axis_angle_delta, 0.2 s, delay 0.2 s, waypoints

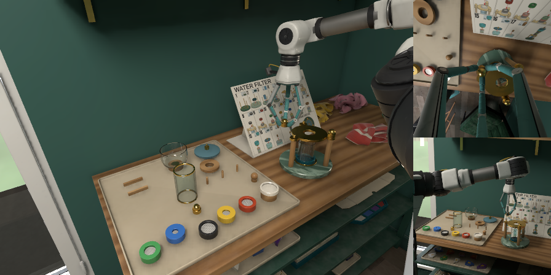R 196 -706 182, 0 1 -100, -90 -44 0, 21, tips 0 -17 198, 14 7 199, -16 9 199. Base. Camera 197 157 575, 28 -84 -47, -95 -29 -6

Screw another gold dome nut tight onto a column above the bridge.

position: -5.3 -7.0 1.5; rotation: -0.03 0.00 1.00 18.7; gripper: 0.6; thumb: 0.0 0.9 -0.3; index: -1.3 -0.8 -0.5; middle: 1.3 -0.7 -0.5
base: 0.0 0.0 0.0
